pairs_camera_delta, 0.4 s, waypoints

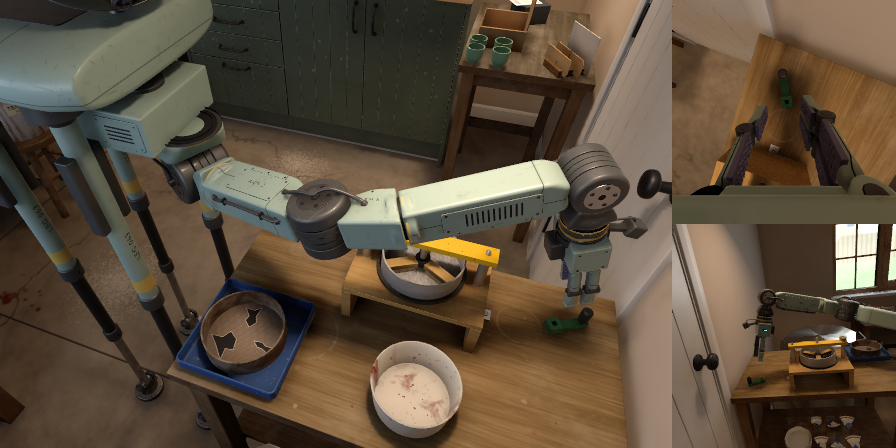R 397 100 750, 28 65 71, 1 74 -68, 42. Base. Camera 1541, -1 -70 -71

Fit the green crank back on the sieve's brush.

position x=+5 y=+78 z=+76 rotation rx=-2.0 ry=-3.6 rz=-7.4 | base forward=+0 left=+0 turn_left=+0.0
